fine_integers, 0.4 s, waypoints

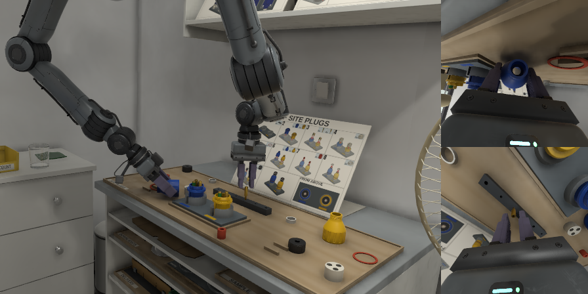R 402 -72 77, 0 -1 -100, -82 57 0, 22. L 260 109 35, 59 -40 -70, 57 82 0, 53. Base. Camera -390 -792 398, 67 71 -20, 73 -68 6
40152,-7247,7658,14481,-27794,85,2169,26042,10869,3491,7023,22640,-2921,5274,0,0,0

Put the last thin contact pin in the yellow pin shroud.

40198,-7353,7127,14471,-27899,42,0,26042,10864,3520,7034,22649,-2916,4299,2,2,1
